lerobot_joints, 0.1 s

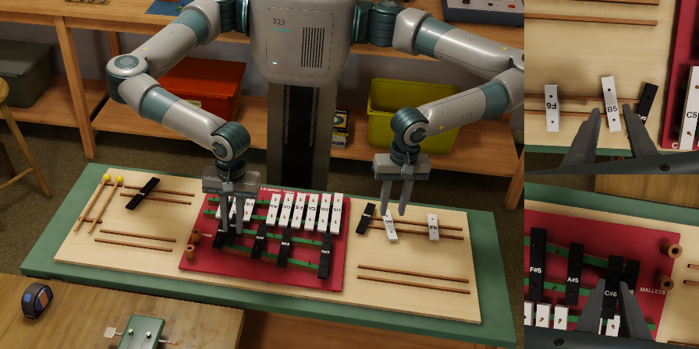R joints 88 22 -93 87 -91 86 -115, 655 -82 903, 0 0 -100, 0 -100 0, 21. L joints 96 57 -105 120 88 -80 74, 515 305 898, 0 0 -100, 20 -98 0, 35. Torso joints 685. Base. Camera 1650 160 1909, -76 -13 -64, -18 98 1
{"right_j1.pos": 88.5, "right_j2.pos": 22.5, "right_j3.pos": -93.2, "right_j4.pos": 87.4, "right_j5.pos": -91.4, "right_j6.pos": 86.0, "right_j7.pos": -115.1, "right_grip.pos": 17, "left_j1.pos": 95.9, "left_j2.pos": 57.3, "left_j3.pos": -104.6, "left_j4.pos": 119.9, "left_j5.pos": 87.8, "left_j6.pos": -79.8, "left_j7.pos": 73.8, "left_grip.pos": 28, "t1.pos": 685.3, "forward.pos": 0.0, "left.pos": 0.0, "turn_left.pos": 0.0}

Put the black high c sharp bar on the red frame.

{"right_j1.pos": 88.3, "right_j2.pos": 22.4, "right_j3.pos": -93.3, "right_j4.pos": 87.3, "right_j5.pos": -91.6, "right_j6.pos": 85.9, "right_j7.pos": -115.0, "right_grip.pos": 0, "left_j1.pos": 95.2, "left_j2.pos": 57.3, "left_j3.pos": -104.9, "left_j4.pos": 119.8, "left_j5.pos": 87.1, "left_j6.pos": -79.3, "left_j7.pos": 73.8, "left_grip.pos": 28, "t1.pos": 685.3, "forward.pos": -0.1, "left.pos": 0.2, "turn_left.pos": 0.0}
